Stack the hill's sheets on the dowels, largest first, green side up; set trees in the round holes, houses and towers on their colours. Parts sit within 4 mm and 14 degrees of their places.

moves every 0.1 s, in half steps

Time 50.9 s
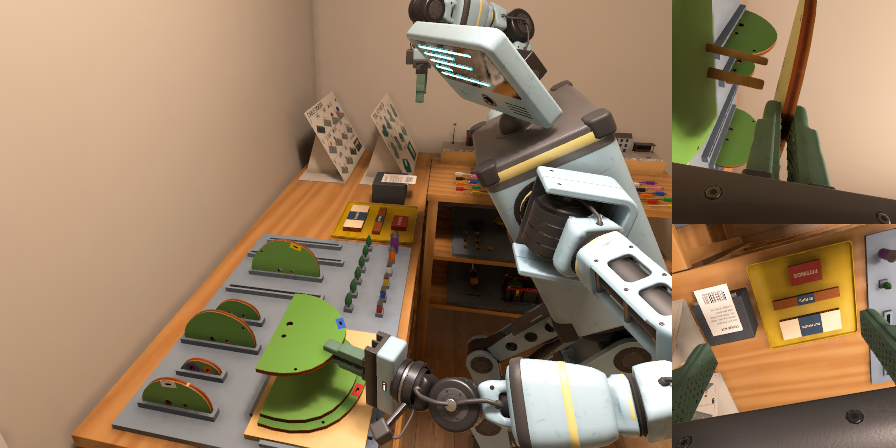C527 R555563562500600500477500403110e623524595 L492627387416503555497400502007e609599341

L499518502
hold
L500502500
hold
hold
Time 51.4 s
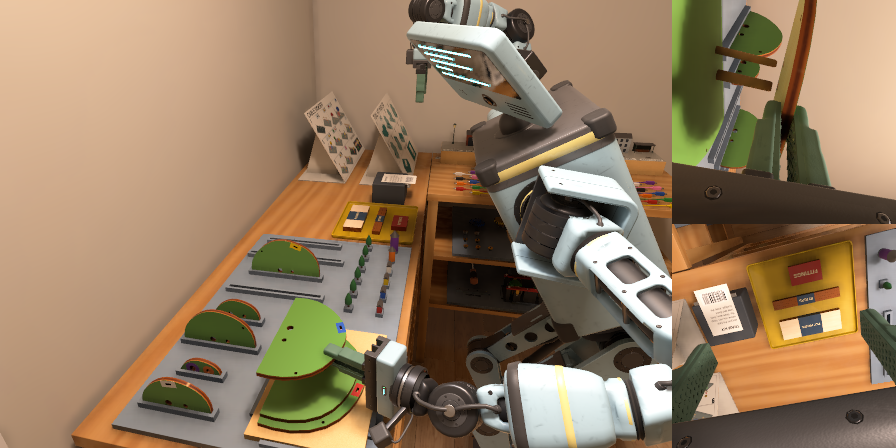C527 R555563562500600500477500403110e623524595 L492629387416503555497400502007e608600342

L502502501
L503506499
L501508498
L501508498
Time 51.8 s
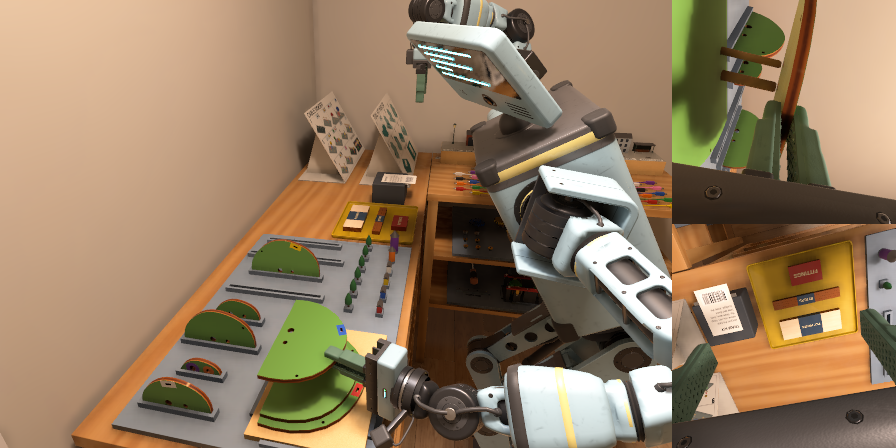C527 R555563562500600500477500403110e623524595 L492630387416503555497400502007e608600342

L500510500
L500512500
L500510500
L500510500
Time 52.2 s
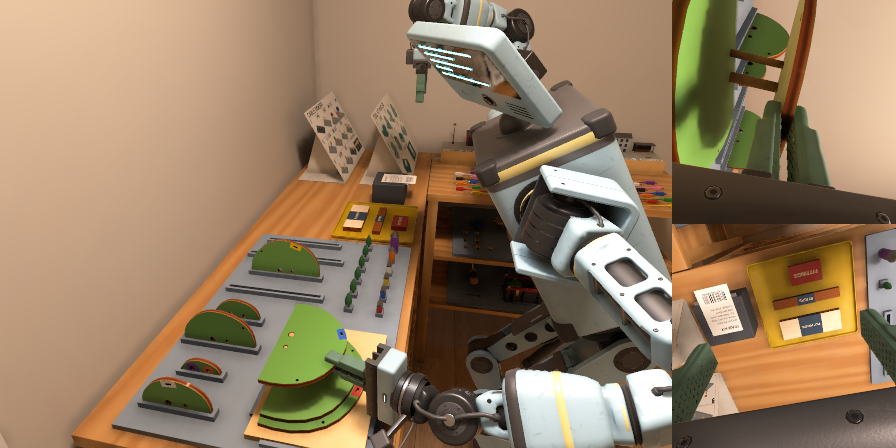C527 R555563562500600500477500403110e623524595 L492632387416503555497400502007e608601342

L500512500
L500512500
L500512500
L500510500
